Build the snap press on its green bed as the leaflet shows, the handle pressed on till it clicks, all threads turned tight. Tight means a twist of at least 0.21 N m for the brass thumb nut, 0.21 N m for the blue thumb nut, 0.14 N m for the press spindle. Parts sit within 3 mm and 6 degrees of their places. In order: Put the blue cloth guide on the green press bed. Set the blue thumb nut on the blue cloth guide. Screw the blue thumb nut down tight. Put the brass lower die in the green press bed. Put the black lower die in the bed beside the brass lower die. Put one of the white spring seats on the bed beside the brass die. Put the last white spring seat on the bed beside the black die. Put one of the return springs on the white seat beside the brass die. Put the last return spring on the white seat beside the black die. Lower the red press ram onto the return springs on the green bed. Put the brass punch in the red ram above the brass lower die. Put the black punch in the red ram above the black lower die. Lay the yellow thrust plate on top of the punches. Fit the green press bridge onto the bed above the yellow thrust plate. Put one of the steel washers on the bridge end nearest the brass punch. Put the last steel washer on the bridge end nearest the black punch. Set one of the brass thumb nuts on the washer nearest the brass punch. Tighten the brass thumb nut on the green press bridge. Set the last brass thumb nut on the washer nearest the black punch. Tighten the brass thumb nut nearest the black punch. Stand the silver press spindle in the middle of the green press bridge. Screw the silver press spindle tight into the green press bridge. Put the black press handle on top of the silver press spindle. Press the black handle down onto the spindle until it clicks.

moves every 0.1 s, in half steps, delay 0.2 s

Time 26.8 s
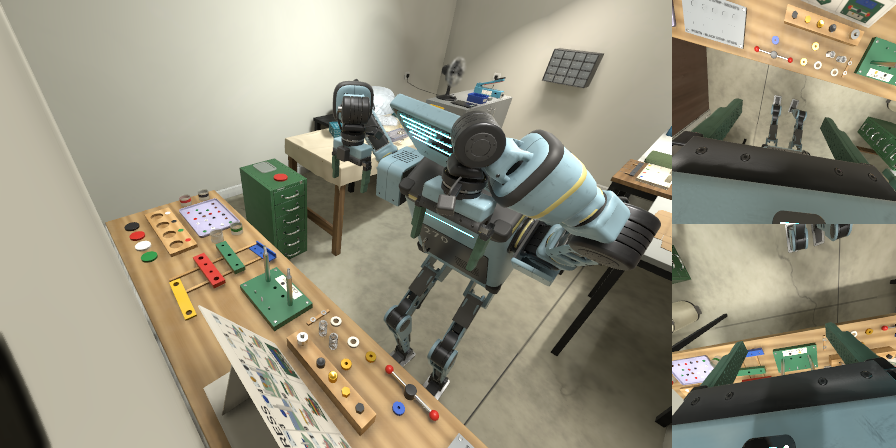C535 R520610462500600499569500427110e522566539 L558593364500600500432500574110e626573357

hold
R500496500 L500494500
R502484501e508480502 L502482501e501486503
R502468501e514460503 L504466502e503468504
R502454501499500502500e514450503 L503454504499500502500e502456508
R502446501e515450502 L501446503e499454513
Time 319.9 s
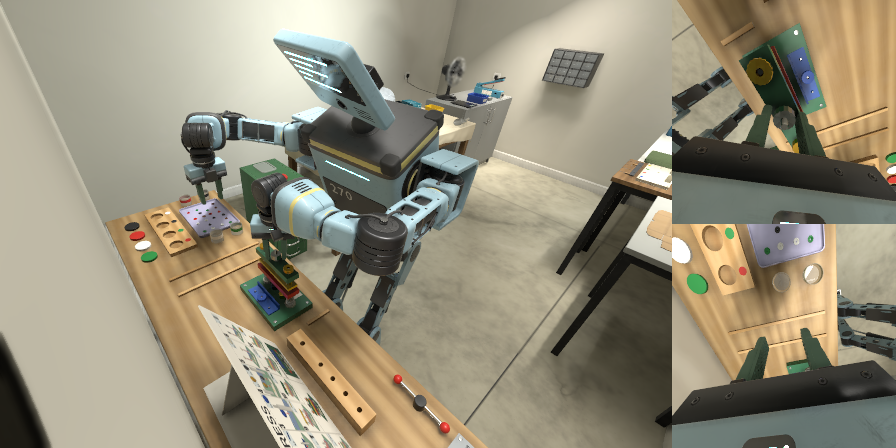C535 R409634470501600500576500566046e407599544 L469648418500600502401500486034e529592369

L500498500499388497500
L500500500498388499500
L500500500500388500500
L500500500500388500500
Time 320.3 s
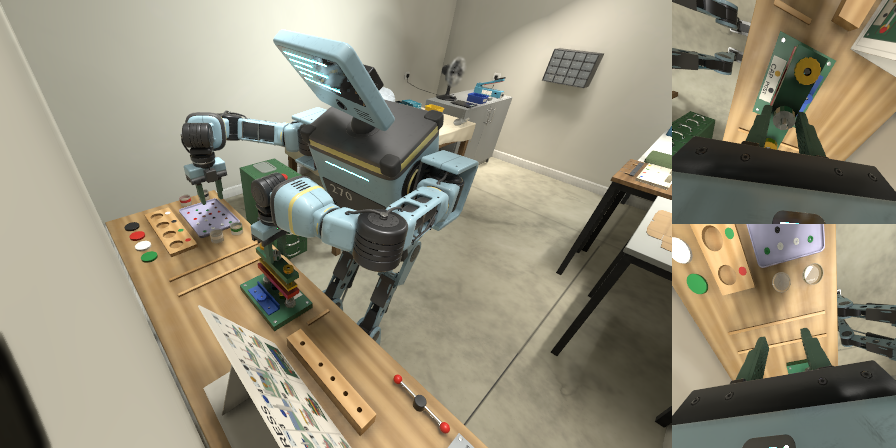C535 R409635470501600500576500566046e407599544 L469647418500600502446502416034e529590369

L500500500501388498500
L500500500501388498500
L500500500499388497500e501484503
L500500500499396497500
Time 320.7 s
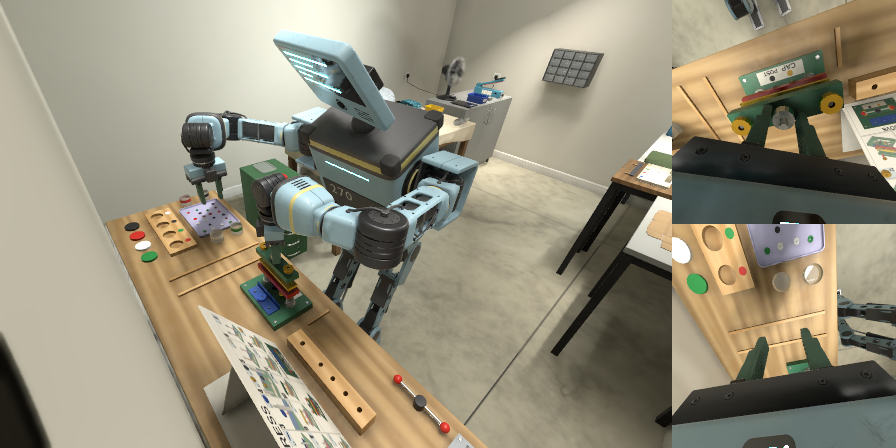C535 R409634470501600500576500566046e407599544 L469648418500600502528502404034e530589369

L500500500500436500500
L500502500500478500500
hold
hold
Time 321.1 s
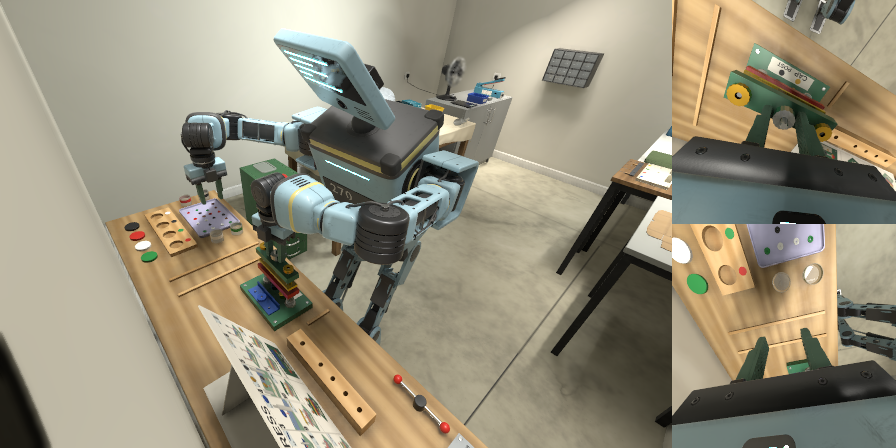C535 R409635470501600500576500566046e407598544 L469648418500600502584501445034e530586369

L500500500500548500489
L500500500499596502500
L500502500499610502500
L500502500502612501500
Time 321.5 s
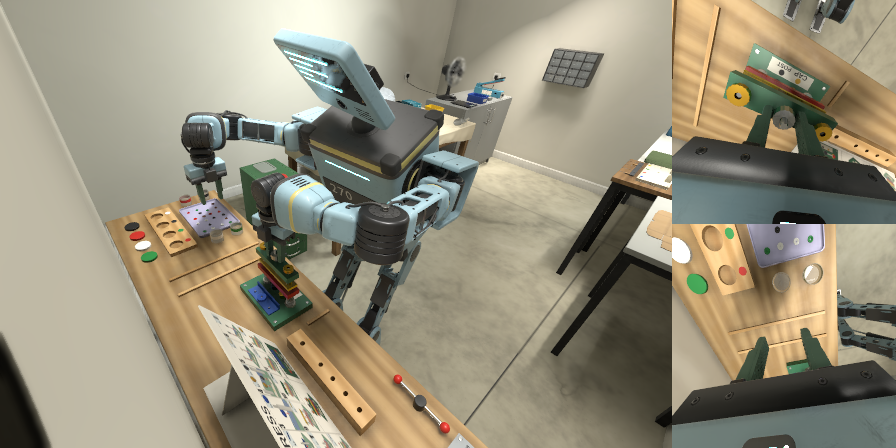C535 R409635470501600500576500566046e407598544 L469648418500600502576501435028e530587369

L500502500502612501495
L502502501501612503500e501504498
L500502500501612503500
L500502500502612501500
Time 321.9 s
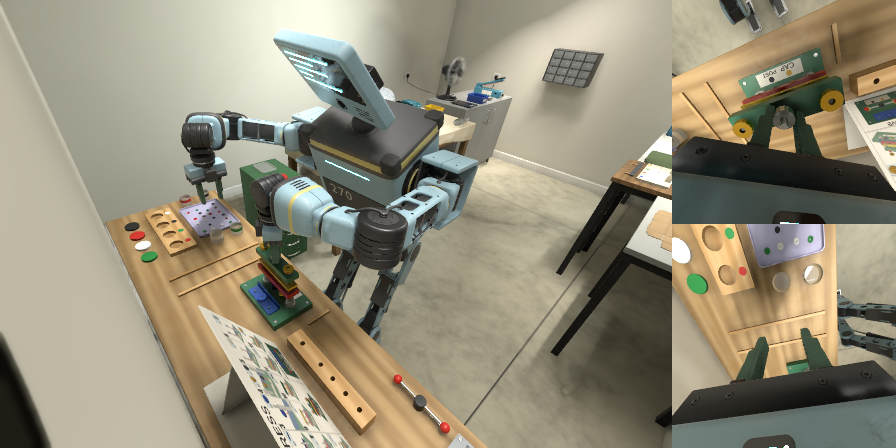C535 R409635470501600500576500566046e407598544 L469648418500600502501502400027e529590369

L500502500502612501500
L500502500501612503500
L500502500501612503500
L500502500501612503500
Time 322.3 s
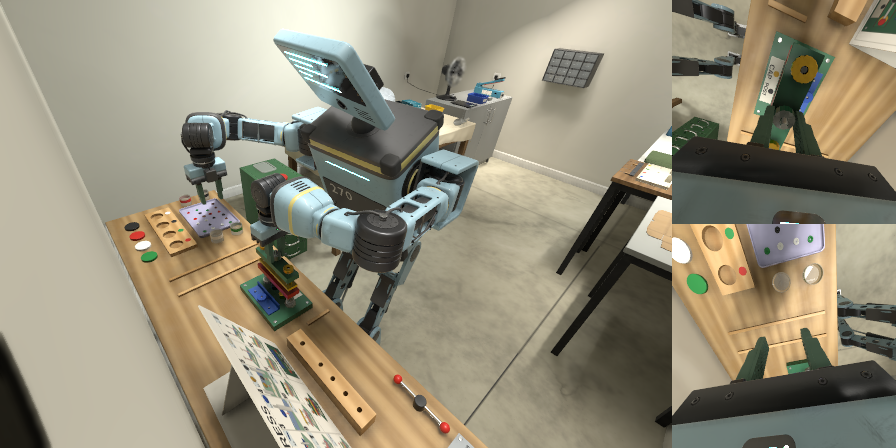C535 R409634470501600500576500566046e407599544 L469648418500600502425502434027e529591369

L500502500501612503500e500502500
L500502500501612503500
L500500500501612503500
L500500500500500500500
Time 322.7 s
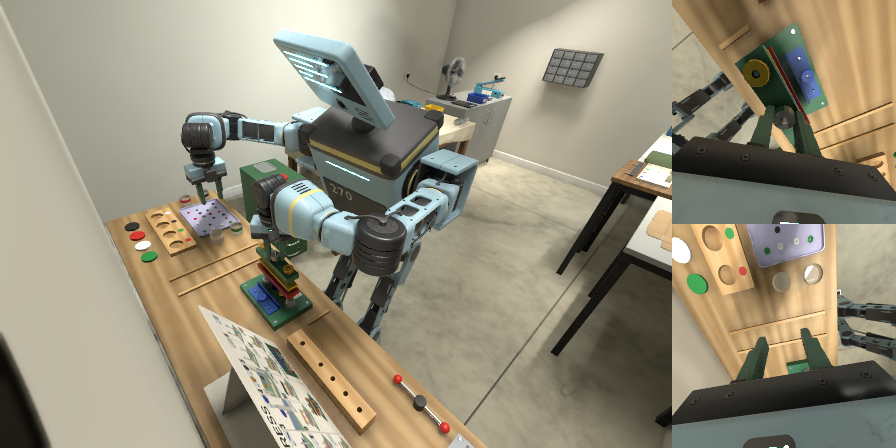C535 R409634470501600500576500566046e407599544 L469648418500600502401500513027e529593369

hold
hold
hold
hold
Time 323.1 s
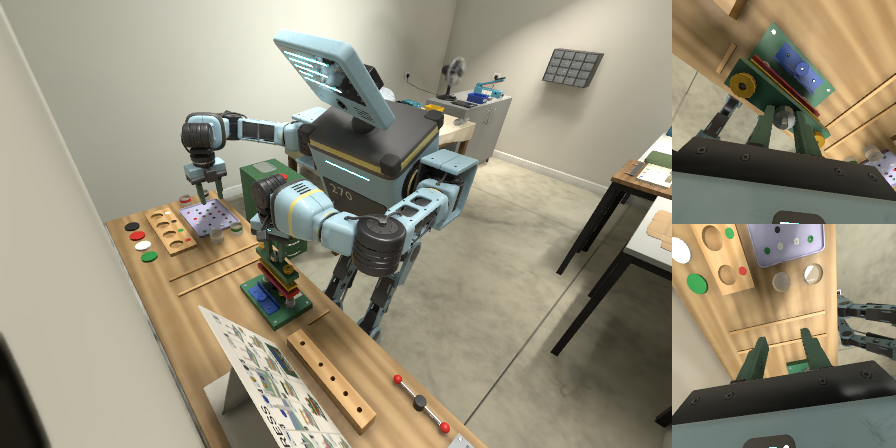C535 R409635470501600500576500566046e407599544 L469648418500600502406499534027e529593369

L500500500500500500492
L500500500500512500500
L500500500500526500500
L502500501500532500500
L502500501500532500500
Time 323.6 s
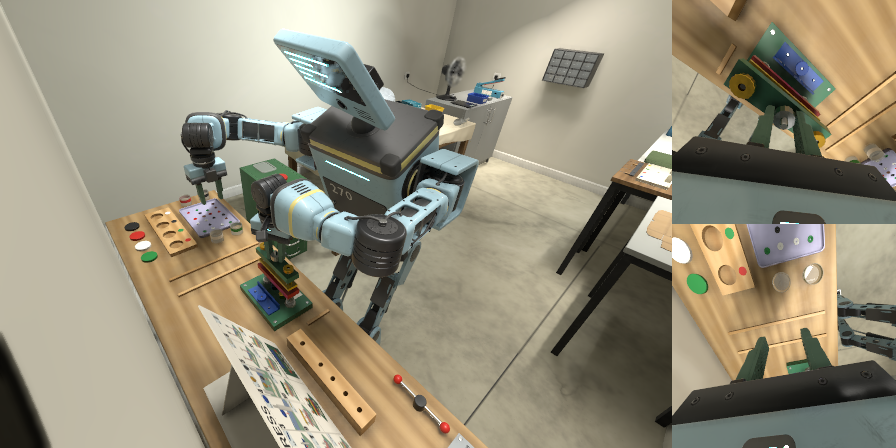C535 R409635470501600500576500566046e407599544 L469648418500600502408499539027e529593369

L502500501500520500500
hold
L500500500500504500500
hold
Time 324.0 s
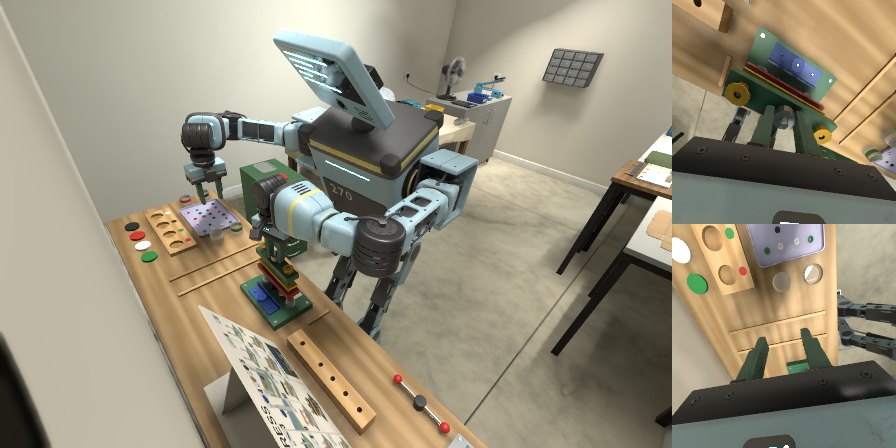C535 R409635470501600500576500566046e407599544 L469648418500600502416499554027e529594369

hold
L500500500500504500510
hold
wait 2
L500486500
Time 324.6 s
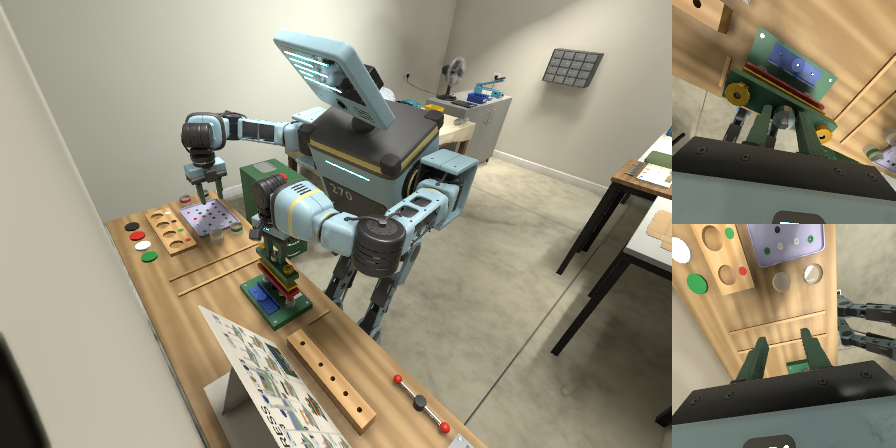C535 R409635470501600500576500566046e407599544 L469648418500600502416499555037e529594369

L500460500
L511440490500496500505
L528434475500488500500
L549454458500480500500e554470468
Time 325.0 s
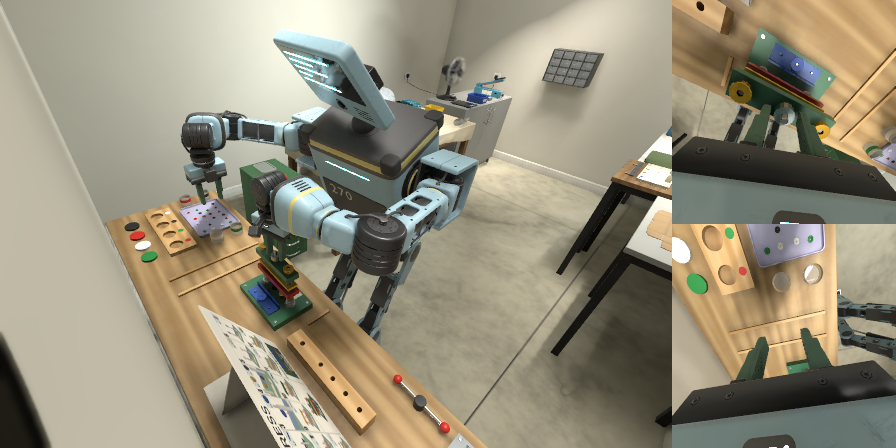C535 R409635470501600500576500566046e407599544 L469644418500600502417499555037e529592369

L565496444500474500500
L575526436500470500500
L579534434500468500500
L576534435500468500500
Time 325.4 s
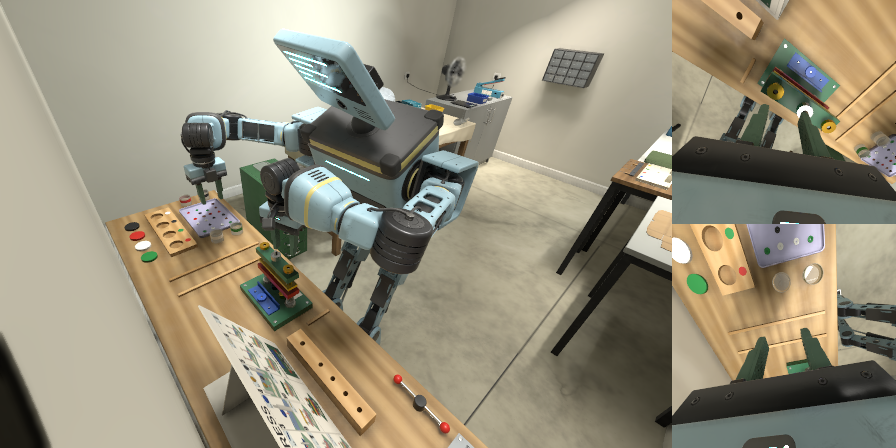C535 R409635470501600500576500566046e407599544 L479636410500600502410499543042e540587362

L575536436498470499500
L575534436498470499500e601514477
L577534436501468498500e602514485
L577534436501468498500e603518493
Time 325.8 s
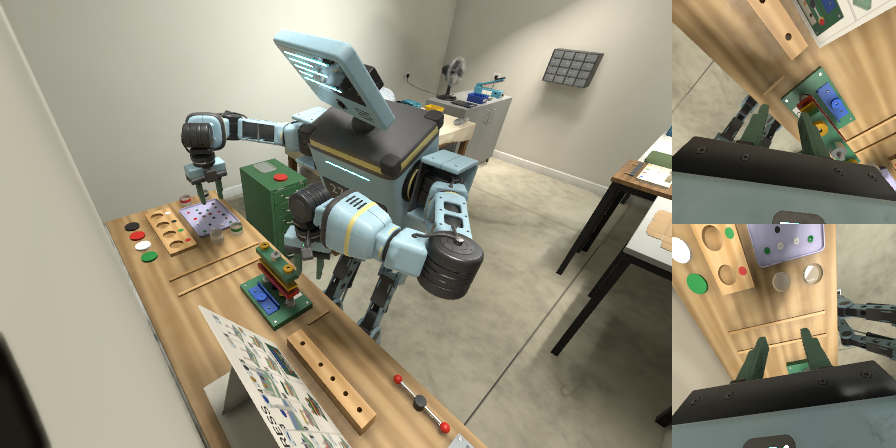C535 R409635470501600500576500566046e407599544 L496644395499600501402499520042e562592354

L576536438498470499500e601518499
L575534436498470499500
L575534436500468500500
L576534435500468500500
